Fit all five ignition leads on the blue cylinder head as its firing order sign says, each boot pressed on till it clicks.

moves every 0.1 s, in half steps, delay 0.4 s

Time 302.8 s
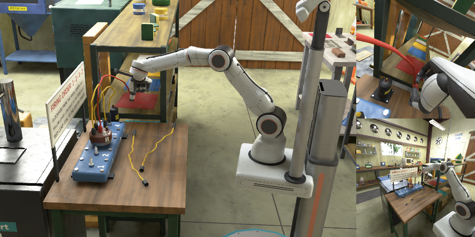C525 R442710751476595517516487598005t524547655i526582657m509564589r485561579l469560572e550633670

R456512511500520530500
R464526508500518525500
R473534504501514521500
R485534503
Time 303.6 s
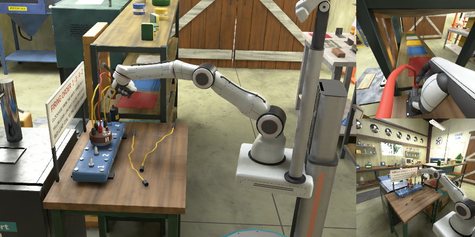C525 R419713757448581527546500589005t524547655i526583657m509564589r485561579l469560572e537652673

hold
R504502500497500501500t500519491
R504508500496502503500
R503512499
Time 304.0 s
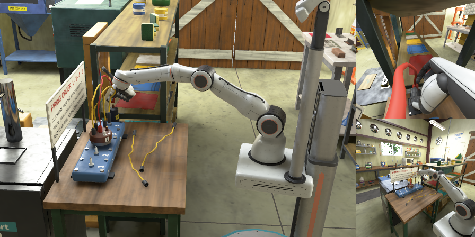C525 R418717758447580528546500589005t524547655i526583657m509564589r485561579l469560572e536654673

R501514498
R501512498
R503510499
R503510499
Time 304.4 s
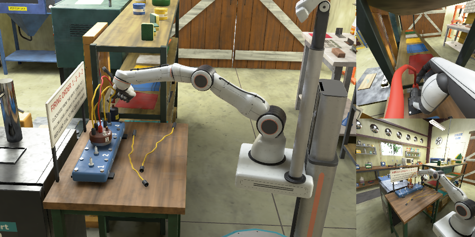C525 R418719758447580527547502588004t522548655i526583657m509564589r485561579l469560572e536654674

R504512500
hold
R504506500498500499500
R504502500
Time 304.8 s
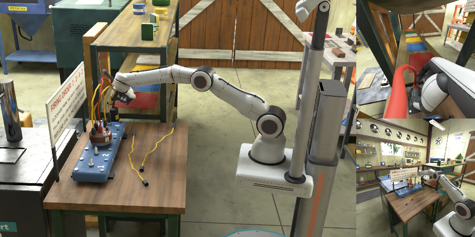C525 R418722757447580527547502588004t521548655i526583658m509564589r485561579l469560572e536654674

hold
hold
R504508500
R503514499
